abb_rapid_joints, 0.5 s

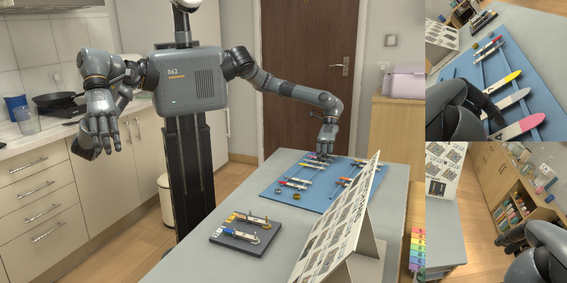R joints 19 38 9 138 41 -114 28, 480 -301 324, 0 0 -100, 100 0 0, 96, tips 17 -13 122, 29 106 123, 6 107 125, -18 107 121. L joints -50 43 35 114 94 -70 -72, 227 511 28, 0 0 -100, -72 69 0, 14, tips 17 -25 124, 25 -67 125, 6 -44 75, -13 -40 66. Torso joints 707. Base. Camera 1334 -259 596, -91 24 -34, 28 96 -7
T_ROB_R: MoveAbsJ [19.1,38.3,8.8,137.6,40.9,-114.4,28.4], vmax, fine, tool0;
T_ROB_R: g_MoveTo 96.0;
T_ROB_R: Set_thumb [16.9,-12.7,121.9];
T_ROB_R: Set_index [29.1,106.0,123.5];
T_ROB_R: Set_middle [5.6,107.0,124.6];
T_ROB_R: Set_ring [-18.0,106.8,121.1];
T_ROB_L: MoveAbsJ [-50.1,42.5,35.2,114.0,94.3,-70.1,-72.2], vmax, fine, tool0;
T_ROB_L: g_MoveTo 13.9;
T_ROB_L: Set_thumb [16.9,-25.0,123.6];
T_ROB_L: Set_index [25.3,-67.0,125.2];
T_ROB_L: Set_middle [5.6,-43.7,74.9];
T_ROB_L: Set_ring [-13.1,-39.9,66.1];
Set_torso [706.8];
Set_base [0.0,0.0,0.0];

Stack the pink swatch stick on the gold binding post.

T_ROB_R: MoveAbsJ [19.2,38.3,8.7,137.6,40.9,-114.5,28.5], vmax, fine, tool0;
T_ROB_R: Set_thumb [16.8,-12.7,121.9];
T_ROB_L: MoveAbsJ [-49.6,42.5,34.6,113.3,94.0,-69.8,-72.6], vmax, fine, tool0;
T_ROB_L: g_MoveTo 6.2;
T_ROB_L: Set_thumb [17.0,-30.0,123.6];
T_ROB_L: Set_index [25.3,-60.9,125.1];
T_ROB_L: Set_middle [5.6,-43.7,74.4];
T_ROB_L: Set_ring [-13.3,-39.9,66.2];
Set_base [0.0,0.1,0.0];
